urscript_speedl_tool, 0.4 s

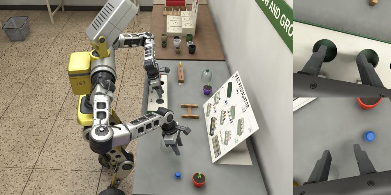R 135 952 728, 34 94 -10, -30 0 -95, 44. L 69 990 1184, 31 95 -1, -5 1 -100, 59. Base. Camera 1065, -1 66 75, 100 2 0

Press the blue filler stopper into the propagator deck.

speedl(in_tool([-0.031, 0.156, 0.065, -0.03, -0.12, 0.02]), a=5) # right
rq_move(154) # right
speedl(in_tool([0.110, -0.156, -0.067, 0.05, 0.04, -0.14]), a=5) # left
rq_move(103) # left
set_base([0.000, 0.000, 0.000])
